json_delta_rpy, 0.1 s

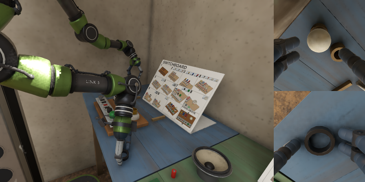R 241 -249 838, 0 0 -100, 64 77 0, 53, tips 0 -36 145, 12 35 147, -12 35 147. L 635 340 926, 0 0 -100, 57 -82 0, 55, tips 0 37 146, 12 -35 146, -12 -36 147. Base. Camera 73 -599 1226, 49 79 -36, 85 -52 3

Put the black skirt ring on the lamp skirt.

{"right": {"grip": 0.25, "thumb": {"thumb_x": 0.0, "thumb_y": 4.3, "thumb_z": 0.0}, "index": {"index_x": 0.0, "index_y": -4.2, "index_z": 0.0}, "middle": {"middle_x": 0.0, "middle_y": -4.2, "middle_z": 0.0}}}
